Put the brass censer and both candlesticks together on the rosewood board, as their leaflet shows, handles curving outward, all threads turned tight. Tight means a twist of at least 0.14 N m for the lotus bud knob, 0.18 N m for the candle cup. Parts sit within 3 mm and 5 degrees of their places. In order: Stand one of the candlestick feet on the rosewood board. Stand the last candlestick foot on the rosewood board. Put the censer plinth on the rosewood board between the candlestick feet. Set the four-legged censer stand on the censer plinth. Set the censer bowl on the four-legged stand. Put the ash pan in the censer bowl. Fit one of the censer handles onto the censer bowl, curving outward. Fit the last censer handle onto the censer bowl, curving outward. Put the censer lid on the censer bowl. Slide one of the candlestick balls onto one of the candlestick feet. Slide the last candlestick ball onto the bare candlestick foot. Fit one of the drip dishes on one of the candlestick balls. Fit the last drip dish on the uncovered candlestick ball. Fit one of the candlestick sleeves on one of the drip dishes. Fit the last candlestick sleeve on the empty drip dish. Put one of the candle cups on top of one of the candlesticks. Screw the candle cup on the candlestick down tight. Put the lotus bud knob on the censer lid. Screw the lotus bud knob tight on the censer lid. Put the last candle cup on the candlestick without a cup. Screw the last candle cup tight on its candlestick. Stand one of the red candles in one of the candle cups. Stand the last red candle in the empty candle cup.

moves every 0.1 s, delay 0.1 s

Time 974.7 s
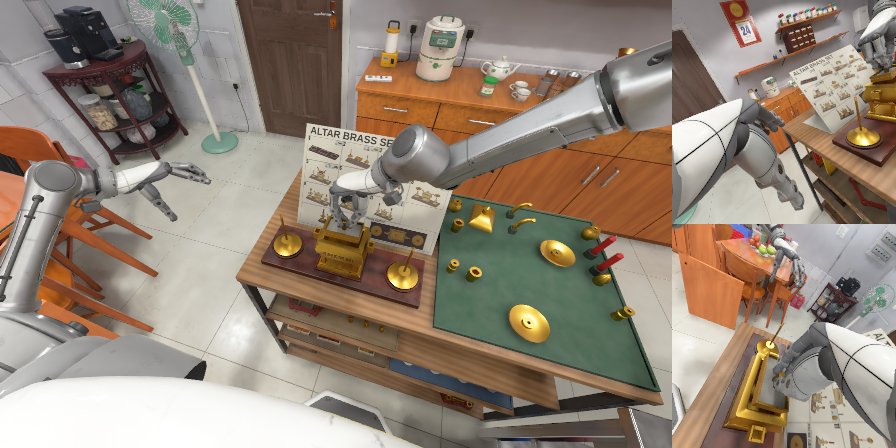C550 R508616349493599489413499549001t517540634i526558635m506556634r489547560e595516308 L410618370544589512445538426104t509510633i525388635m506387635r489387631e373610263

R500500495508500499500t495512496
R500500494509500499500t495512496
R500500495507500499500t495512496
R500500496505500499500t495512496i498493498
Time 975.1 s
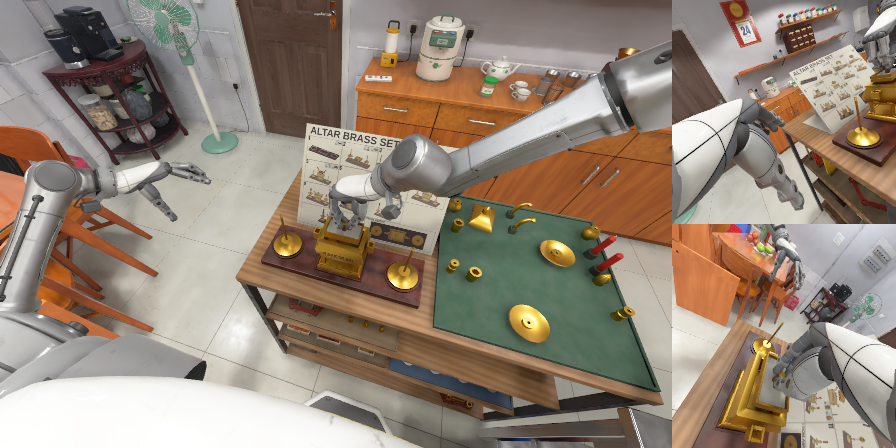C550 R508617348494600500413495549001t517540634i526558635m506556634r489547560e596514307 L410618370544589512445538426104t509510633i525388635m506387635r489387631e373610263

Rt495512496
R501499498t495512496
Rt494512496
Rt495512496
Rt495512496
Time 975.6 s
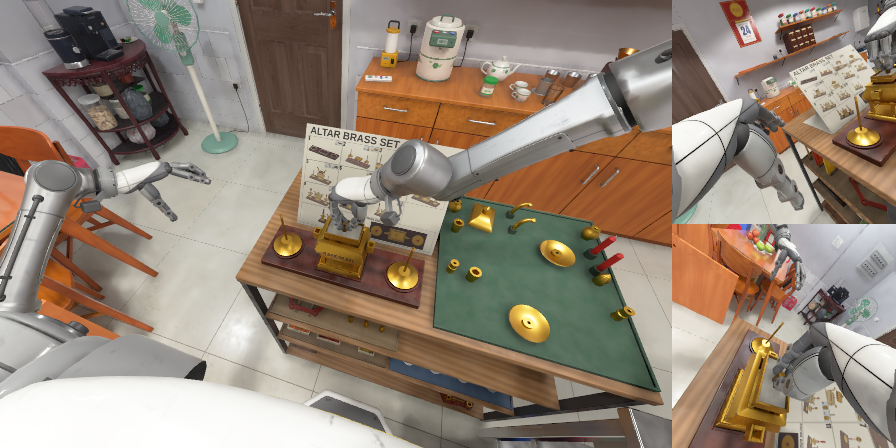C550 R508617347495600503413494549001t517540634i526558636m506556634r489547560e595513307 L410618370544589512445537426104t509510633i525388635m506387635r489387631e373610263

Rt495512496
Rt495512496
R501500498500500501500t495512496
R501501498500500502500t495512496
R502502498500500503500t495512496
R501503499t495512496
